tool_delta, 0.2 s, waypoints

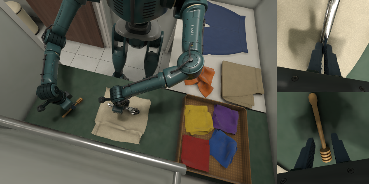R -348 710 185, 0 100 -1, -79 0 61, 32. L -62 710 178, 1 100 0, 22 0 97, 7. Base. Camera 1530, 4 93 36, 100 -5 0

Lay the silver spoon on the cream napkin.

R497500509500500501499 L500499506500500500493 B500500500
